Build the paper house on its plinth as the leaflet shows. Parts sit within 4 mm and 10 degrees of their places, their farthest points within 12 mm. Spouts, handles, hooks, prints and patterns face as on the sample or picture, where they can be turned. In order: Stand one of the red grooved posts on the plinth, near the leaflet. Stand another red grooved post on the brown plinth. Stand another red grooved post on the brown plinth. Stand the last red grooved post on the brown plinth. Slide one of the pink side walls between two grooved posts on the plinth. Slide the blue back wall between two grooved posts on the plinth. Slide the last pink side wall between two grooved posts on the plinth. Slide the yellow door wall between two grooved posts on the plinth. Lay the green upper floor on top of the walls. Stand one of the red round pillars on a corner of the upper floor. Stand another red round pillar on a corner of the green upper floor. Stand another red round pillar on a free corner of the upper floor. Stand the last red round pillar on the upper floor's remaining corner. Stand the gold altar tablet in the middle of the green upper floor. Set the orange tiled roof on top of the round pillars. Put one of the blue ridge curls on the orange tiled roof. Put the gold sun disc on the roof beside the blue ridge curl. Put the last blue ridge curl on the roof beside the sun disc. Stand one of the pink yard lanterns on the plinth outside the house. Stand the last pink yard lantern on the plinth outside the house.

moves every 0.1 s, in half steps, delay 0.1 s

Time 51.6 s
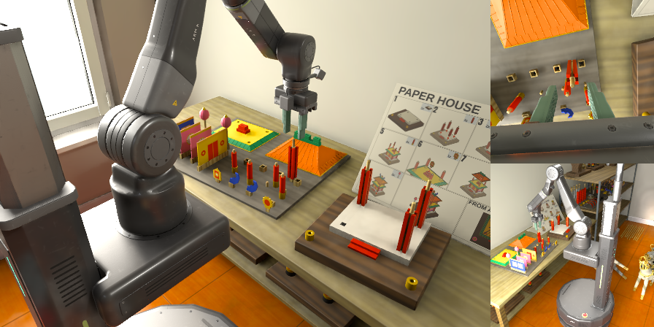C531 R531622490500600500567500426042e483491457

hold
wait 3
R500500497
hold
hold
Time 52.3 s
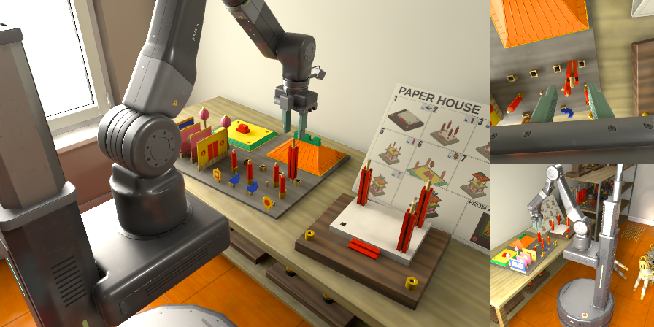C531 R531622490500600500568500426042e483491457

hold
R499508498
R499520498
R499538498
R500554500
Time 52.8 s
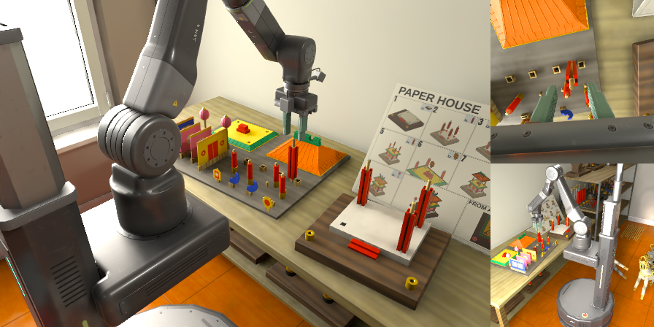C531 R531625490500600500568500426042e485493459

R500564500
R497562500500502500500
R496546498
R498528497500500500500
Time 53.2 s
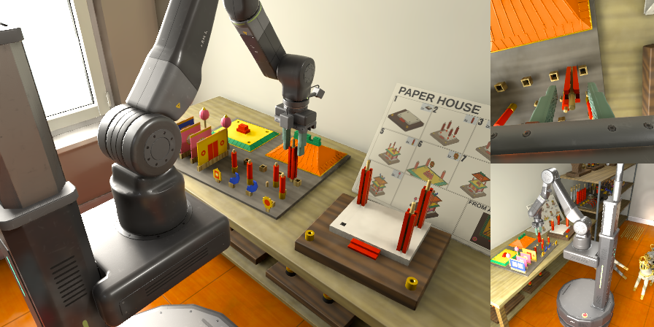C531 R531638490500600500567500426042e491500467

hold
R499502498
hold
R500498500500500500472
